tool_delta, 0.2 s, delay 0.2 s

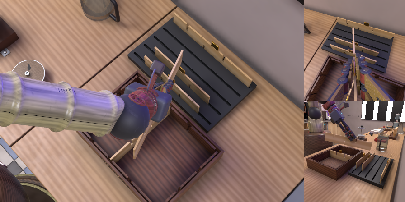R 0 954 425, 24 80 56, 92 0 -39, 4. Base. Camera 1148, -3 92 38, 100 3 0

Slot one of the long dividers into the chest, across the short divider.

R470501478472499537496 B500500500
